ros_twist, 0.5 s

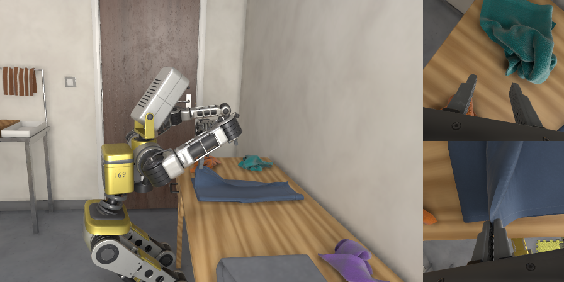R 330 87 872, 3 16 -99, -16 -97 -16, 4. L 625 340 912, 34 6 -94, 18 -98 0, 50. Base. Camera -206 -1278 1363, 38 89 -24, 92 -38 5

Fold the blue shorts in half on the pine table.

right_twist: {linear: {x: 0.002, y: 0.049, z: -0.050}, angular: {x: -0.30, y: 0.05, z: -0.07}}
right_gripper: {position: 0.003}
left_twist: {linear: {x: 0.000, y: 0.000, z: 0.000}, angular: {x: 0.00, y: 0.00, z: 0.00}}
left_gripper: {position: 0.050}
cmd_vel: {linear: {x: 0.000, y: 0.000}, angular: {z: 0.000}}
